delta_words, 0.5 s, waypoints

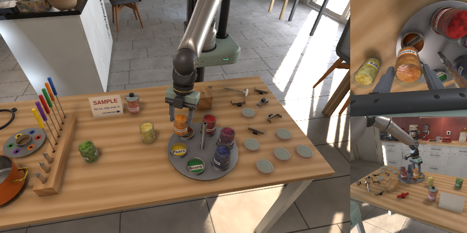R 11 553 545, -6 98 -16, 93 0 -36, 57. Base. Camera 667, -1 70 71, 100 2 0

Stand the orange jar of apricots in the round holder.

R right 21 down 7 away 15 tipaway 0 close 11 B500500500
